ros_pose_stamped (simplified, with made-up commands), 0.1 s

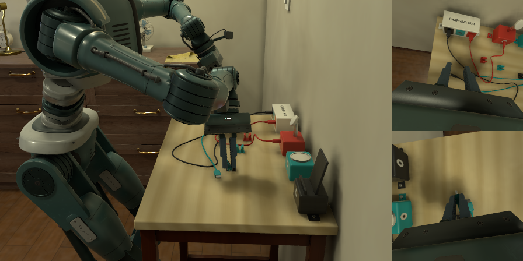R 391 -168 45, 5 -44 -89, -99 -12 0, 9. L 397 209 135, 53 -6 -85, -10 -99 1, 30. Base. Camera 358 -1059 496, -5 92 -38, 100 4 -2
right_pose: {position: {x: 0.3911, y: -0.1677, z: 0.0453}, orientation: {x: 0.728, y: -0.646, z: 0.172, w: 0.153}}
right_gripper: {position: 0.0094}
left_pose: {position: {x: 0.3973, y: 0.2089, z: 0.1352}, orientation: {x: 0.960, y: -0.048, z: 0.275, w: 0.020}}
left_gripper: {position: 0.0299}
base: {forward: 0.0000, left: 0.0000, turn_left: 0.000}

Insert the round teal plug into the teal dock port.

right_pose: {position: {x: 0.4004, y: -0.1657, z: 0.0543}, orientation: {x: 0.777, y: -0.584, z: 0.186, w: 0.141}}
right_gripper: {position: 0.0003}
left_pose: {position: {x: 0.3974, y: 0.2088, z: 0.1351}, orientation: {x: 0.960, y: -0.048, z: 0.275, w: 0.019}}
